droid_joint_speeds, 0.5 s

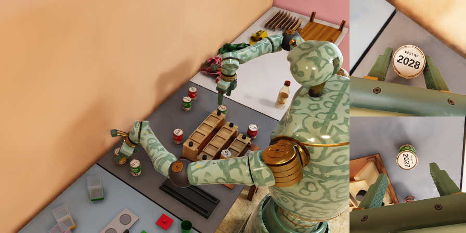R joints 104 46 -102 105 -120 94 32, 513 -216 129, 0 0 -100, -1 -100 0, 73. L joints 76 26 -69 56 59 -74 -102, 736 295 47, 48 20 -85, 39 -92 0, 52. Torso joints 214. Base. Camera 38 891 1142, 41 -59 -70, -81 -58 2

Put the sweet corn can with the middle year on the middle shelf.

[0.00, 0.00, 0.00, 0.00, 0.00, 0.00, 0.00, 0.34, 0.02, 0.07, 0.03, 0.20, 0.06, -0.18, 0.11, 0.68, 0.000, 0.000, 0.000, 0.000]
